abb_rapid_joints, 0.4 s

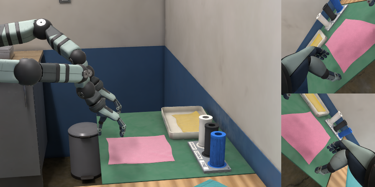R joints 90 19 75 71 54 22 -41, 628 -103 128, -6 0 -100, 100 0 -6, 70, tips 13 -2 104, 18 80 105, 3 81 105, -11 81 102. L joints 102 13 50 74 42 9 -25, 628 109 128, -7 0 -100, -100 -1 7, 70, tips 12 2 104, 18 -81 105, 3 -80 105, -11 -81 102. Torso joints 806. Base. Camera 564 -1656 780, 11 95 -30, 99 -12 -1
T_ROB_R: MoveAbsJ [90.0,19.0,75.0,70.6,54.4,21.5,-41.3], vmax, fine, tool0;
T_ROB_R: g_MoveTo 69.6;
T_ROB_R: Set_thumb [12.6,-1.8,104.1];
T_ROB_R: Set_index [17.9,80.4,105.5];
T_ROB_R: Set_middle [3.5,80.5,105.3];
T_ROB_R: Set_ring [-10.5,81.3,102.0];
T_ROB_L: MoveAbsJ [101.8,13.2,50.4,73.6,42.3,9.2,-25.4], vmax, fine, tool0;
T_ROB_L: g_MoveTo 70.0;
T_ROB_L: Set_thumb [12.2,2.0,104.2];
T_ROB_L: Set_index [17.9,-80.8,105.1];
T_ROB_L: Set_middle [3.2,-80.4,105.3];
T_ROB_L: Set_ring [-10.7,-81.3,101.8];
Set_torso [806.3];
Set_base [0.0,0.0,0.0];

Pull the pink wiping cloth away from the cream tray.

T_ROB_R: MoveAbsJ [84.1,16.4,71.0,66.8,46.9,23.4,-42.5], vmax, fine, tool0;
T_ROB_R: g_MoveTo 70.0;
T_ROB_R: Set_thumb [12.7,-2.6,104.5];
T_ROB_R: Set_index [18.1,81.0,105.2];
T_ROB_R: Set_ring [-10.9,81.2,102.1];
T_ROB_L: MoveAbsJ [94.6,11.6,47.2,69.0,36.4,11.8,-26.6], vmax, fine, tool0;
T_ROB_L: g_MoveTo 69.8;
T_ROB_L: Set_thumb [12.6,2.6,103.8];
T_ROB_L: Set_index [17.9,-80.9,105.0];
T_ROB_L: Set_middle [3.3,-80.2,105.1];
T_ROB_L: Set_ring [-10.6,-81.3,101.7];
Set_base [-0.1,-0.1,0.0];
